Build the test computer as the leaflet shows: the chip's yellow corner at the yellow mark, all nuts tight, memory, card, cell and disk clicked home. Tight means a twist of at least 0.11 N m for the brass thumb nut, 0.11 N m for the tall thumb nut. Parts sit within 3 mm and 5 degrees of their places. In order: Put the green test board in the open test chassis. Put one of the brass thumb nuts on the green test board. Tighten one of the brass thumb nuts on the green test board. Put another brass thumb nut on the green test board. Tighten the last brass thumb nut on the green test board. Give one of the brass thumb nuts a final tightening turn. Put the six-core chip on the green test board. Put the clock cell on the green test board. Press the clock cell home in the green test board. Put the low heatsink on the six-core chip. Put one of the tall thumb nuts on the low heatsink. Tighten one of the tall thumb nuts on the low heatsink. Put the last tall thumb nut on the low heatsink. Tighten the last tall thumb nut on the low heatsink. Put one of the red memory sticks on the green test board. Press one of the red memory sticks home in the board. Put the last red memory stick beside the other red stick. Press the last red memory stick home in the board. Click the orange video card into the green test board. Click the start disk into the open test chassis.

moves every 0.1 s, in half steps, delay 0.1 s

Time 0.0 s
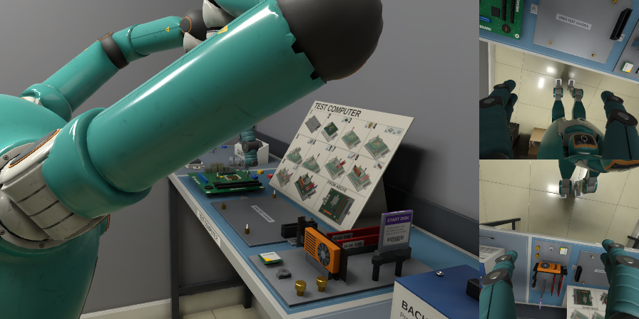C513 R496532407500600500445500584126t500425646i512574647m488574647e519491338 L478539478500600500555500416126t500575645i512426647m488426647e419493521

hold
R498494500e507504504 L500494500e505506503
R498480500e515506512 L499480498e511508507
R498464500500500498500e517496515 L499462498500500498500e513500505
R498452500e513484516 L498448500e510488502
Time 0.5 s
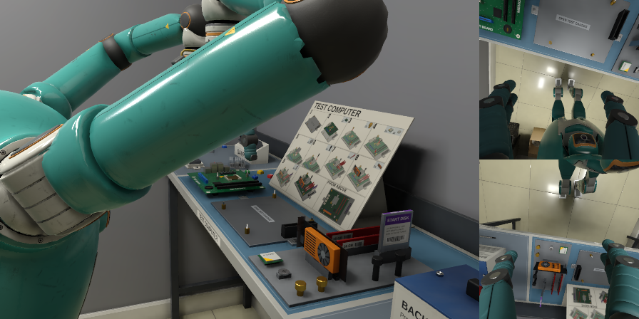C513 R495528407500600500445500584126t500425646i512574647m488574647e521492340 L478535478500600500555500416126t500575645i512426647m488426647e421494522

R497442497500500498500e507476514 L496440499500500498500e507478496
R497446497500500498500e501474511 L497446497e504474493
R498458500e497472505 L498460500e500472492
R500466500e496474501 L500466500e498472491
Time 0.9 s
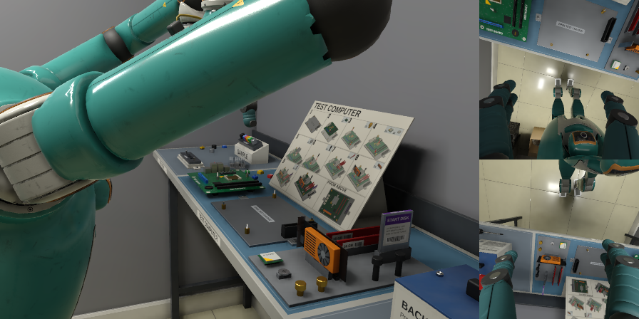C513 R495516407502600501445500584126t500425646i512574647m488574647e522487343 L477522477502600501555500416126t500575645i512426647m488426647e422489521

R500464500e494472500 L500462500e497470489
R500464500e492474500 L500464500e493470486
R502466500e489478501 L502470500e492474483
R503478503500500502500e486482499 L504480501e490478481
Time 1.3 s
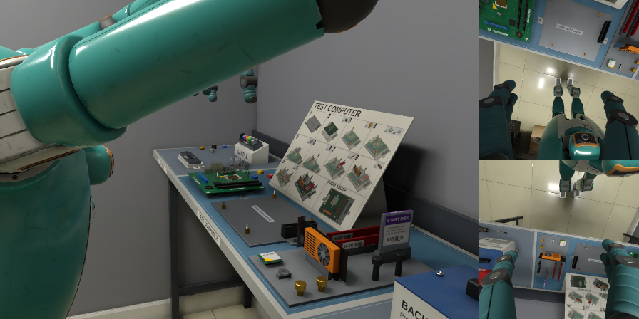C513 R495508407502600501445500584126t500425646i512574647m488574647e521481343 L477514478502600501555500416126t500575645i512426647m488426647e421483519

R507498504497500503500e495502505 L505500503499500504500e497498487
R507510504e504516509 L505512503e505514497
L503512503
hold
